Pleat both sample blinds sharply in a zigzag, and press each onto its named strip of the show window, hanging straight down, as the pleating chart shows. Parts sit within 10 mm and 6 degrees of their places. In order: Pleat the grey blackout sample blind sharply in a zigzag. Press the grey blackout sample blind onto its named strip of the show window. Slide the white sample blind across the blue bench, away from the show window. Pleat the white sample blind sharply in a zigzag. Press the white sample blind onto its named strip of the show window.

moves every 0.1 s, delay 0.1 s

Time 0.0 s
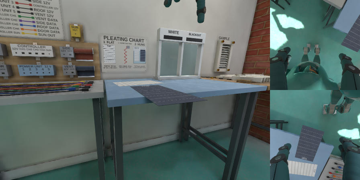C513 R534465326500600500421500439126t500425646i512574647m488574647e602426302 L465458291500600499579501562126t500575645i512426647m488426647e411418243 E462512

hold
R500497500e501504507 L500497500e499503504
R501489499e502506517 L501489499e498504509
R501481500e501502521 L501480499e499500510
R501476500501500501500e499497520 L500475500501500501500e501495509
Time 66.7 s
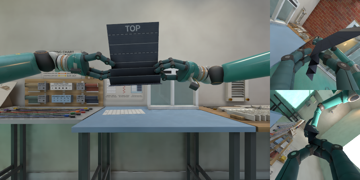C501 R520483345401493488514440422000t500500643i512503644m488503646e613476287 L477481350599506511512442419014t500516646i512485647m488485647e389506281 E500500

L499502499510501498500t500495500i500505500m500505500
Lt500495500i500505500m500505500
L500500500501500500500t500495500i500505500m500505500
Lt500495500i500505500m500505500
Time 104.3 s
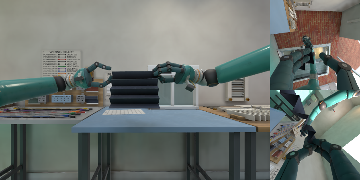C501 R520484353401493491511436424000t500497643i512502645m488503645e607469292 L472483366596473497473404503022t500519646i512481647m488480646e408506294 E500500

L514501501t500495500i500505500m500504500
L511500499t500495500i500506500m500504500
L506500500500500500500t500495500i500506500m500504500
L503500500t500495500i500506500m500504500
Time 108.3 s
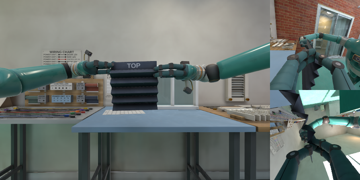C501 R520485347401502484516486402000t500498643i512501645m488503645e609469290 L476477353595497470469491405000t500506645i512495646m488493645e413498299 E500500

Rt500513493i500486493m500489495
R501500500t500504498i500495498m500496499
Rt500499500i500501500m500501500
Rt500498500i500502500m500502500
Rt500497499i500503499m500503499
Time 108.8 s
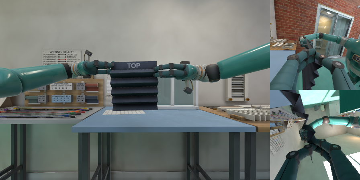C501 R520485347401502484516486402000t500496643i512502646m488504646e609469290 L476477353595497469469491405000t500506645i512495646m488493645e413498299 E500500

Rt500496500i500504500m500504500
Rt500484501i500517500m500514500
Rt500475502i500525500m500521500
Rt500474502i500526500m500522500
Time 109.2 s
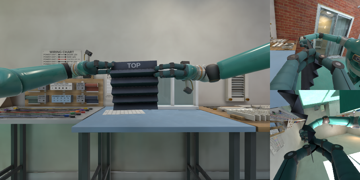C501 R520485347401502484516486402007t500487644i512511645m488513646e609469290 L476477353595497469469491405000t500506645i512495646m488493645e413498299 E500500

Rt500490501i500520499m500517499
Rt500500501i500513500m500511500
Rt500505500i500506500m500505500
Ri500501501m500496501
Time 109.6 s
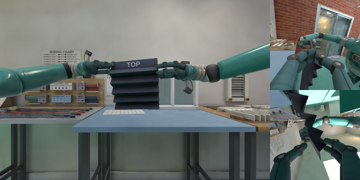C501 R520485347401502484516486402044t500472645i512534645m488533646e609469290 L476477353595497469469491405000t500505644i512495646m488493645e413498299 E500500

R501500500t500502500i500497501m500491501
R503500500i500494501m500491501
R507500500i500493501m500491500
R512501500i500493501m500493500
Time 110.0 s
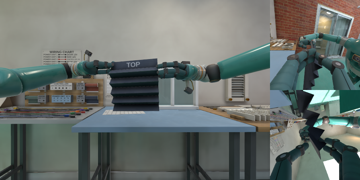C501 R521485347401502484516486402038t500475645i512532646m488527647e610469289 L476477353595497469469491405000t500505644i512495646m488493645e413498299 E500500

R514507498501500500500i500493500m500496500
R514516496502500501500m500499500 Lt500470479
R510527494504501501500m500501500e506511496
R506533494505501501500e504512497
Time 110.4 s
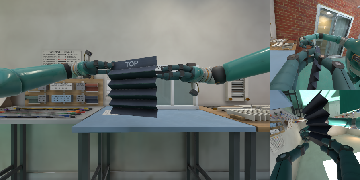C501 R526490346401501484516488402032t500475645i512525647m488522647e613471287 L476477353595497469469491405000t500505644i512494646m488493645e413498299 E500500

R503532494505501501500
R502528494504501502500m500501500
R502520496503501501500
R501513497 L500500500500499500500
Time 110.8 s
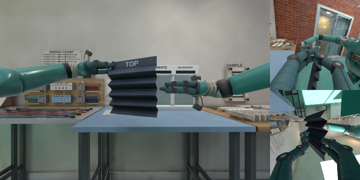C501 R528503343401500486514495401032t500475645i512524647m488524647e614477286 L476477353595497469469491405000t500505644i512494646m488493645e413498299 E500500

R500505499501500500500
hold
R500500500 Lt500471480i500528484m500524486
hold
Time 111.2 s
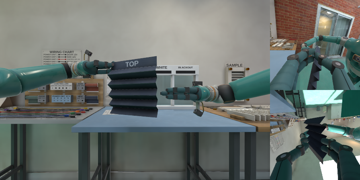C501 R528505343401500486514496401032t500475645i512524647m488524647e614478286 L476477353595497470470491405000t500505644i512494646m488493645e413498299 E500500

hold
L500500500500498500500
L500500500500494500500
L499500499500489500500
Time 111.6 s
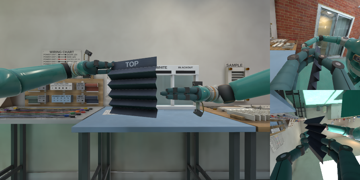C501 R528505343401500486514496401032t500475645i512524647m488524647e614478286 L476477353596498472472491404000t500505644i512494647m488493645e411500298 E500500

L499500498500485500500
L499500498500483500500
L499500498500483499500
L500500498500487499500
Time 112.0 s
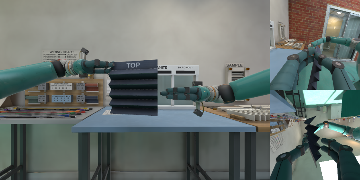C501 R528505343401500486514496401032t500475645i512524647m488524647e614478286 L476477353600498494494491401000t500505644i512494647m488493645e400509289 E500500

L500499499500490500500
L500500500500494500500
L499500499500497500500
L500500500
